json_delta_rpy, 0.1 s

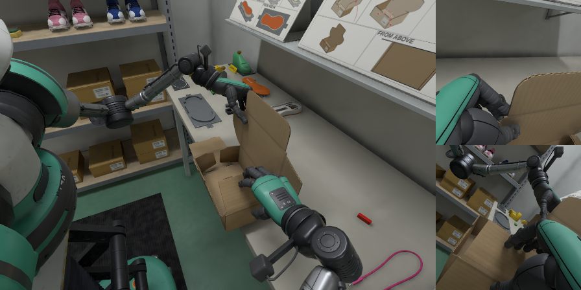R 479 -98 942, -2 55 -84, -1 84 55, 57, tips 16 19 127, 21 88 128, 4 94 125, -13 98 122, -28 98 106. L 568 95 1023, -1 -74 -67, -100 2 0, 0, tips 15 -38 124, 22 -51 126, 4 -52 124, -13 -50 121, -27 -49 109. Base. Camera 305 -367 1371, 27 72 -64, 92 -38 -4

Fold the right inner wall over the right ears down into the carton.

{"right": {"position": {"x": 0.1, "y": 4.6, "z": -4.4}, "rotation": {"roll": -1.4, "pitch": -0.1, "yaw": 0.0}, "grip": 0.46, "thumb": {"thumb_x": 0.3, "thumb_y": 2.6, "thumb_z": -0.6}, "index": {"index_x": -0.1, "index_y": -1.9, "index_z": -0.2}, "middle": {"middle_x": 0.0, "middle_y": -1.5, "middle_z": 0.0}, "ring": {"ring_x": 0.0, "ring_y": -1.4, "ring_z": 0.0}, "little": {"little_x": 0.0, "little_y": -1.1, "little_z": 0.6}}}
